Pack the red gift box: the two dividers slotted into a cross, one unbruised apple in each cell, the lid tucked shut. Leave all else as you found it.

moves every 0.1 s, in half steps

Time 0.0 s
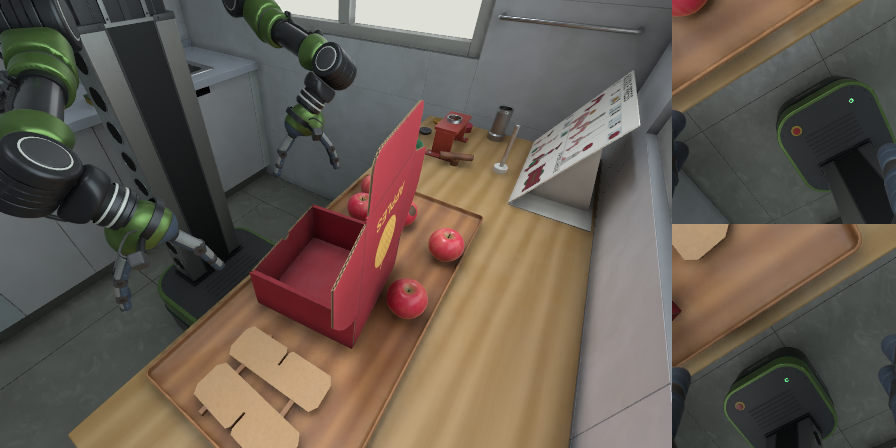C543 R433607332506600496412503453126t500425646i512574647m488574647e378526401 L483607421499600496406498467126t500575645i512426647m488426647e445526491

R499498502t500501500i500499500m500499500 L499498502t500499500i500501500m500501500
R508490502t500509500i500491500m500491500 L501488503499508495500t500491500i500509500m500509500
R524480502500502500500t500512500i500488500m500488500 L505474503495520485500t500488500i500512500m500512500
R539468504t500511500i500489500m500489500 L508460502491532479500t500489500i500511500m500511500
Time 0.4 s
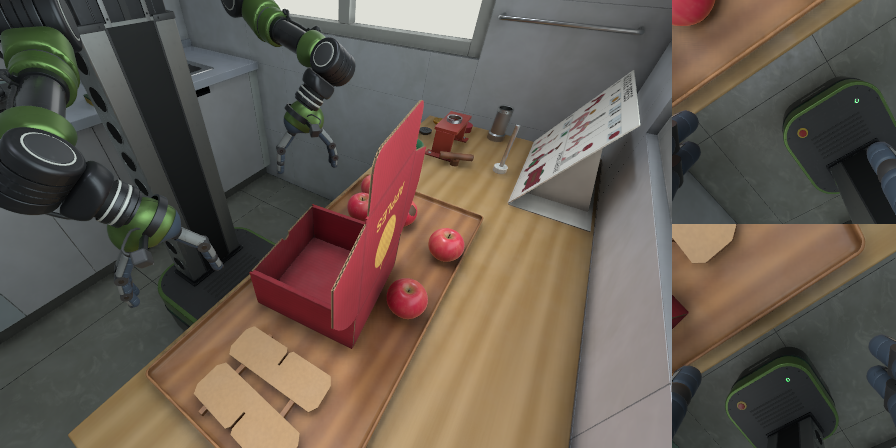C543 R435605332506600496412503454112t500435646i512564647m488564647e378526401 L483604421503600494404502473113t500566646i512436647m488436647e444526492

R545464506500502500500t500510499i500490499m500490499 L511454502492536474500t500489500i500511500m500511500
R546462504500502500500t500511500i500489500m500489500 L511452502492538474500t500489500i500511500m500511500
R546464504t500511500i500489500m500489500 L512452503492538474500t500489500i500511500m500511500
R546464504500504500500t500512500i500488500m500488500 L512452503492538474500t500489500i500511500m500511500
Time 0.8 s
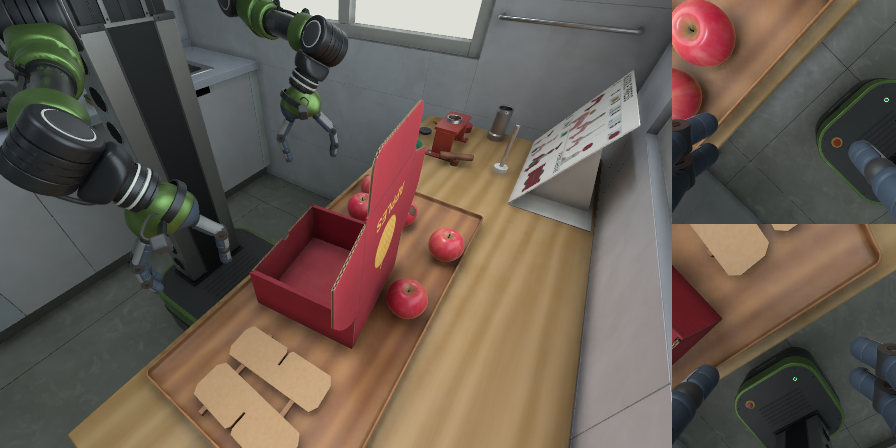C543 R443599333506600496411503455087t500447646i512551647m488551647e380526400 L486596421516598486401516495088t500553646i512448647m488448647e440526495

R546464504t500511500i500489500m500489500 L512452503492536474500t500489500i500511500m500511500
R546462504t500511500i500489500m500489500 L512452503492536474500t500489500i500511500m500511500
R546462504499502497500t500503500i500497500m500497500 L511452504492536474500t500498500i500502500m500502500
R546462504t500510499i500492499m500492499 L512452503492538474500t500491499i500507499m500507499
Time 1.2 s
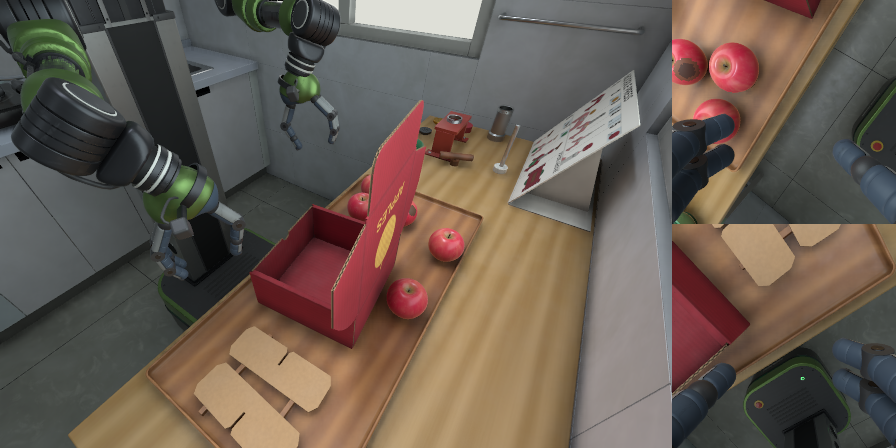C543 R452593333506600495410503456067t500457646i512541647m488541647e382525398 L489587421527593476406531515069t500543646i512458647m488458647e437526499

R546464504500504500500t500502500i500498500m500498500 L511454504492538474500t500498500i500502500m500502500
R546464504500504500500t500510498i500492499m500492499 L512454503492538474500t500490498i500508499m500508499
R546464504t500499500i500501500m500501500 L512454503492538474500t500499500i500501500m500501500
R545464506t500498500i500501500m500501500 L512452503492536474500t500501500
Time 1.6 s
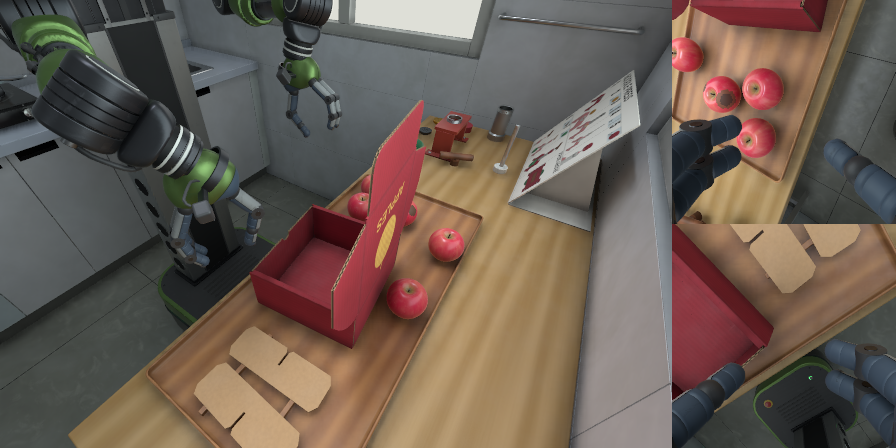C543 R460587334506600495409503458056t500463645i512537646m488537646e385525395 L491579421534587464418546534057t500537645i512463646m488463646e434526503

R546462504500502500500 L512452503492536474500
R545462506 L511454504492536474500
R546462504500504500500 L514454504492538474500
R546462504 L514454504492538474500
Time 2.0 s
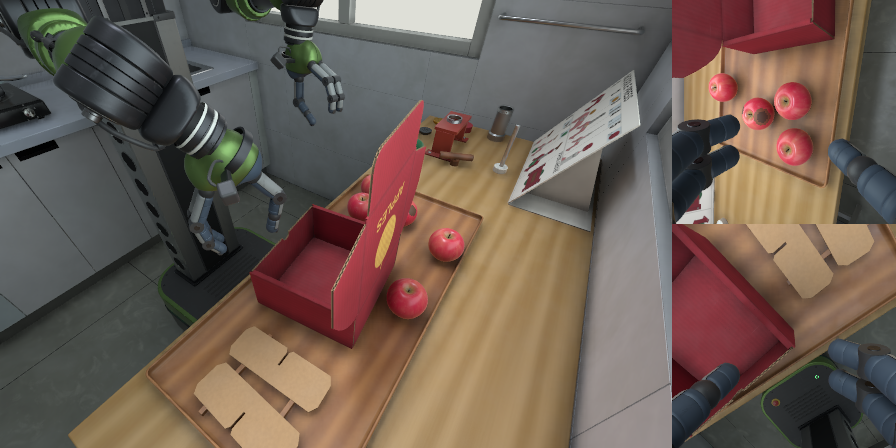C543 R468580334505600495409503459061t500460645i512538646m488538646e389524393 L494571421537579452436560548061t500540645i512462646m488462646e431526506

R546464504 L514452504492538474500
R545464503501502498500 L512452503492536474500
R544464505501504498500 L512452503490536473500
R545464503 L514454504490536473500
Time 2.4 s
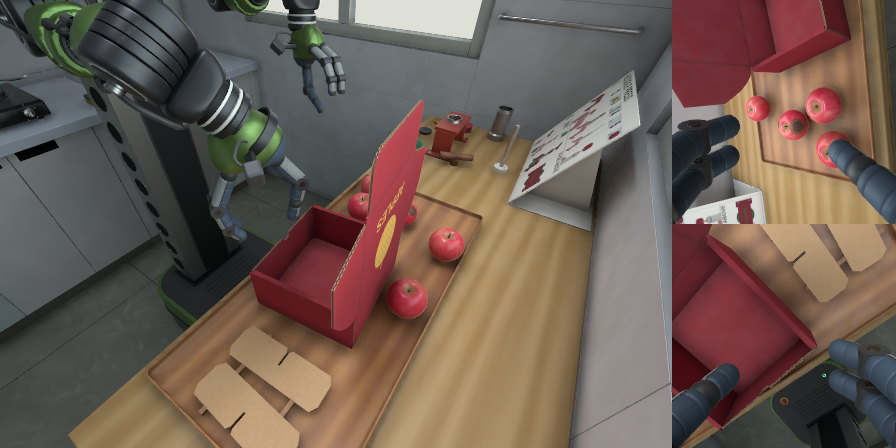C543 R475575334506600496408503461061t500460645i512538646m488538646e394522390 L496564421537572441455569556061t500540645i512462646m488462646e429526509

R545462506 L514454504490538473500
R536470505 L511464504494530478500
R520482502500502500500 L505478503
R506494501
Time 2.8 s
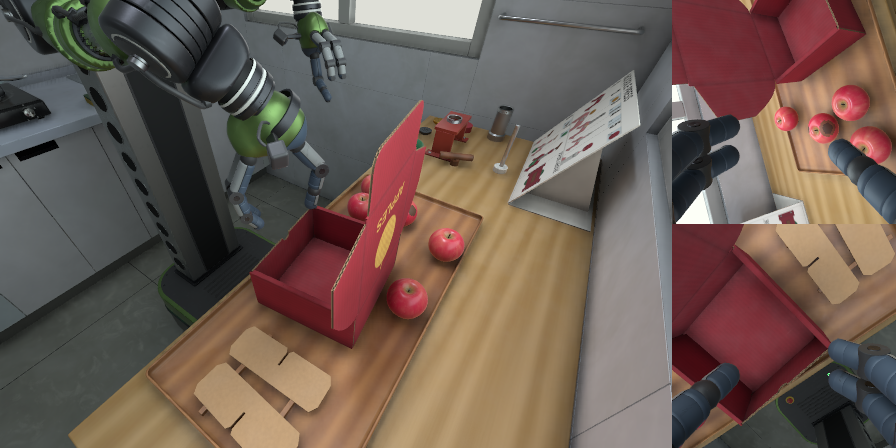C543 R482570335506600495408503462061t500460645i512538646m488538646e398521388 L498557421534564431476576560061t500540645i512462646m488462646e426525511

hold
hold
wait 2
R498496503
hold
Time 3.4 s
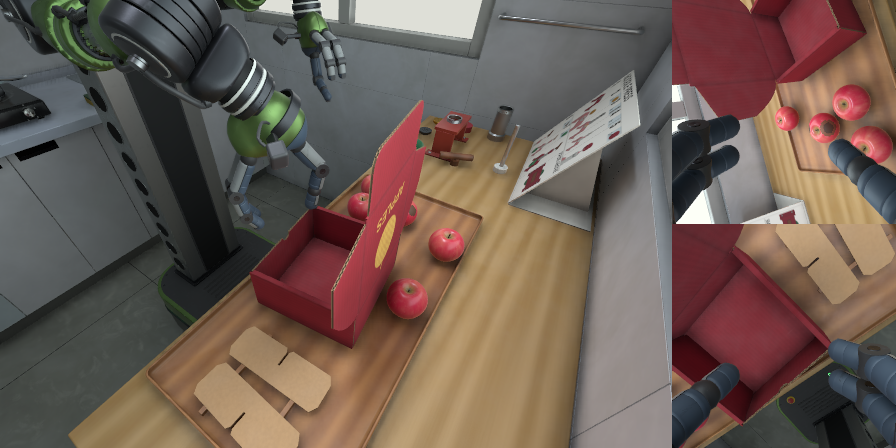C543 R482570335506600495407504462061t500460645i512538646m488538646e398521388 L498557421534564431476576560061t500540645i512462646m488462646e426525511

L496498502
R497498501
hold
hold
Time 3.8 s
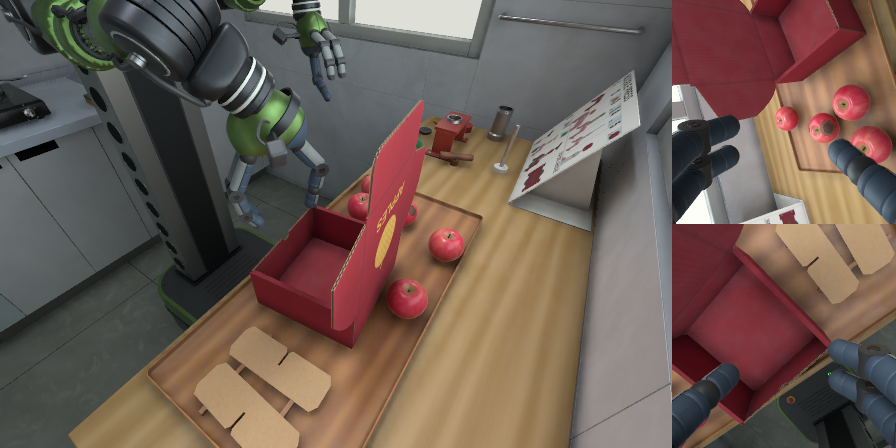C543 R482569335506600495408504462061t500460645i512538646m488538646e398521388 L498557421534564432476576560061t500540645i512462646m488462646e426525511

hold
B500496501
B502487504
B504473508
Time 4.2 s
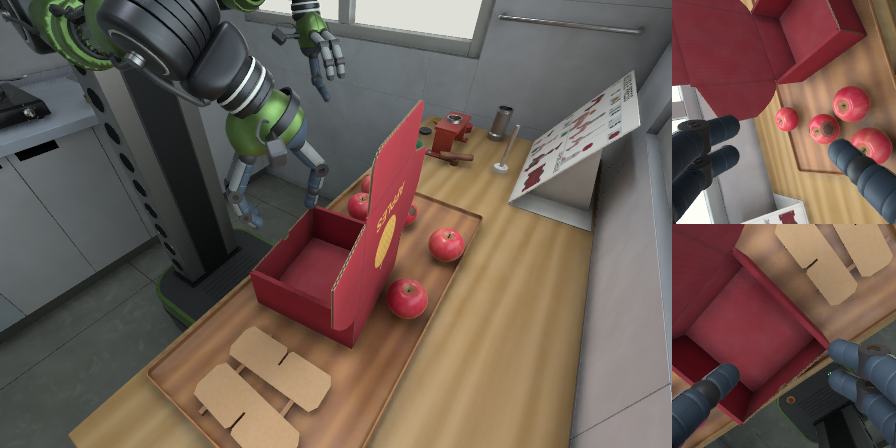C543 R482569334506600495408503461061t500460645i512538646m488538646e397521386 L497557420535564431475577559061t500540645i512462646m488462646e425525510

B505461512
B506450514
R492502491 L493498489 B507444516
B508440517
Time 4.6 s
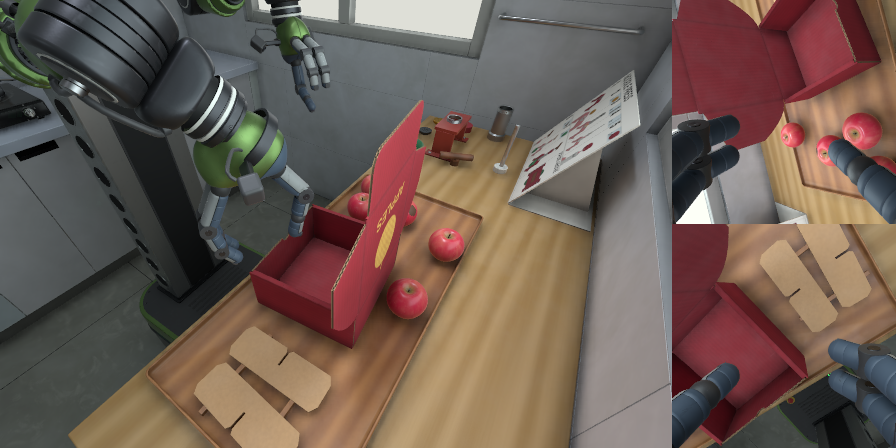C543 R477569318506600496409504458061t500460645i512538646m488538646e392521369 L489557404538564433473576559061t500540645i512462646m488462646e415525494

B508441517
B508446516
B506454514
B505464511
